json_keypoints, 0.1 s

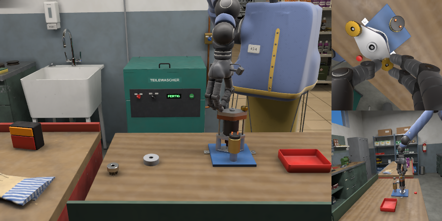R 690 7 203, 0 0 -100, 98 -21 0, 13, tips 0 -21 175, 15 15 177, -15 14 177. Base. Camera 1693 437 578, -78 -53 -34, -56 83 -2
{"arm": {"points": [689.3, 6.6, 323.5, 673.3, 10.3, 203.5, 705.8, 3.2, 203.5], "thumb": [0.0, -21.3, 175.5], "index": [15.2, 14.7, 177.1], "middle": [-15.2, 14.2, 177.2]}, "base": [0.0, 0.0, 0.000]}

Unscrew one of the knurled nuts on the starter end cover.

{"arm": {"points": [689.7, 6.5, 323.2, 679.9, 8.9, 203.2, 699.8, 4.6, 203.3], "thumb": [0.0, -8.3, 170.4], "index": [15.2, 3.7, 172.1], "middle": [-15.2, 3.2, 172.2]}, "base": [0.1, -0.1, 0.000]}
